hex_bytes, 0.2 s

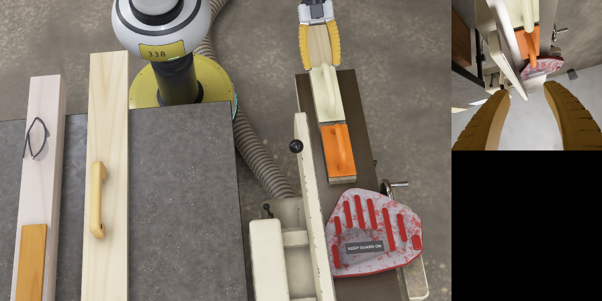R 185 1297 882, 12 60 -79, 99 -8 8, 56. Camera 2349, -5 90 44, 100 5 0

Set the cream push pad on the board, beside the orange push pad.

done
